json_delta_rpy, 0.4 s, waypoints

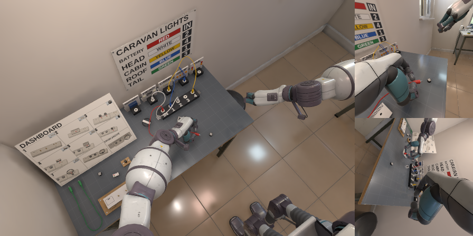R 606 -125 988, 52 -24 -82, 42 91 0, 8, tips 24 38 133, 26 79 135, 9 55 93. L 632 189 878, -27 -39 -88, -70 71 -10, 0, tips 25 -43 133, 28 -68 135, 9 -56 78. Base. Camera 366 462 1911, 34 -22 -92, -53 -85 0

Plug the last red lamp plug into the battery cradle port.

{"right": {"position": {"x": 0.7, "y": 0.1, "z": 0.8}, "rotation": {"roll": 0.0, "pitch": -0.1, "yaw": 0.0}, "thumb": {"thumb_x": 0.1, "thumb_y": 0.0, "thumb_z": 0.0}, "index": {"index_x": -0.1, "index_y": 0.5, "index_z": 0.0}, "middle": {"middle_x": 0.0, "middle_y": 0.0, "middle_z": 0.1}}, "left": {"position": {"x": 39.2, "y": 32.2, "z": 101.6}, "rotation": {"roll": 6.5, "pitch": -17.3, "yaw": -7.9}, "thumb": {"thumb_x": 1.0, "thumb_y": -6.0, "thumb_z": -3.0}, "index": {"index_x": 0.7, "index_y": 5.9, "index_z": -3.1}, "middle": {"middle_x": 0.0, "middle_y": -0.4, "middle_z": -0.3}}, "base": {"forward": 0.1, "left": 0.0, "turn_left": 0.0}}
